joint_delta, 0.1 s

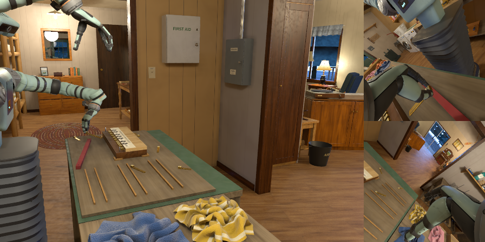R joints 28 133 3 92 155 -91 39, 380 -413 520, 0 0 -100, 100 0 0, 81, tips 13 -10 103, 18 89 104, 3 90 105. L joints 61 60 -62 96 145 -96 -47, 398 190 98, -12 7 -99, 50 86 0, 1, tips 13 -30 104, 14 -50 105, 5 -38 52. Torso joints 287. Base. Camera 256 -1380 506, 40 89 -23, 91 -40 1

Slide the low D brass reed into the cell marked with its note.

L483555522476510545533499t501492498i501508497m500500500 B500500500
